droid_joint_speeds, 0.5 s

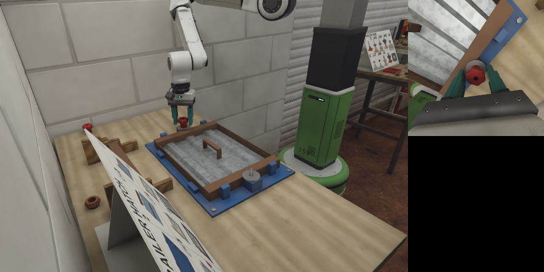R joints 63 103 -137 134 63 -48 -150, 674 -113 72, 1 0 -100, 73 -69 1, 49. Torso joints 520. Base. Camera 1095 696 493, -47 -74 -48, -83 55 -4

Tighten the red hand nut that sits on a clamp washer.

[0.00, 0.00, 0.01, 0.00, 0.01, -0.01, 0.02, 1.00, 0.000, 0.000, 0.000, 0.000]
